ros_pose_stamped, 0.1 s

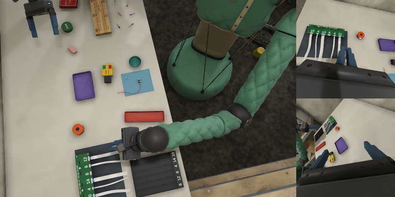R 624 -650 189, 69 48 -54, 31 -87 -38, 110. L 895 -182 137, 40 -63 -67, -85 -53 -1, 8. Camera 886 -42 1000, -25 -12 -96, -46 89 0
right_pose: {position: {x: 0.6235, y: -0.6502, z: 0.1887}, orientation: {x: -0.875, y: -0.061, z: -0.411, w: 0.248}}
right_gripper: {position: 0.1100}
left_pose: {position: {x: 0.8949, y: -0.1818, z: 0.1370}, orientation: {x: 0.796, y: -0.446, z: 0.359, w: 0.196}}
left_gripper: {position: 0.0079}

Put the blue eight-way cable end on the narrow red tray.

right_pose: {position: {x: 0.6236, y: -0.6502, z: 0.1884}, orientation: {x: -0.875, y: -0.061, z: -0.412, w: 0.248}}
left_pose: {position: {x: 0.8437, y: -0.1780, z: 0.1345}, orientation: {x: 0.782, y: -0.477, z: 0.342, w: 0.209}}
left_gripper: {position: 0.0003}
